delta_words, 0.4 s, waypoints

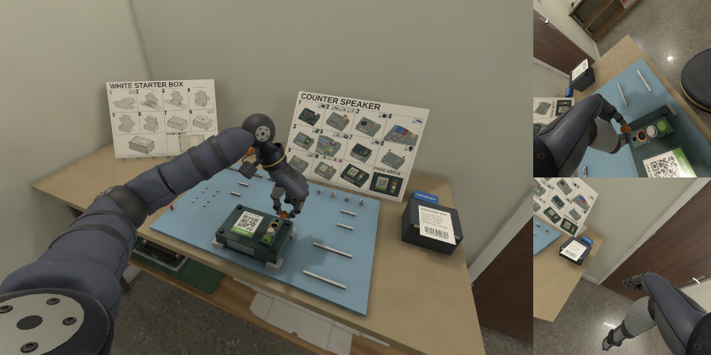R 500 247 125, 0 100 0, 54 0 84, 96, tips 15 -12 123, 21 106 124, 4 106 125, -13 107 122, -28 104 102. L 45 449 450, -16 98 7, -94 -17 31, 3, tips 15 -34 124, 16 -60 126, 6 -45 63, -10 -42 56, -22 -42 51. Base. Head 33 37. Camera 559, 0 60 80, 100 0 0

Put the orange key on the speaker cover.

R right 0 L left 23 down 13 near 7 tipnear 1 cw 6 tipleft 2 close 3t501490497i501509497m500501501r500500500l501500500 B500500500 E499500
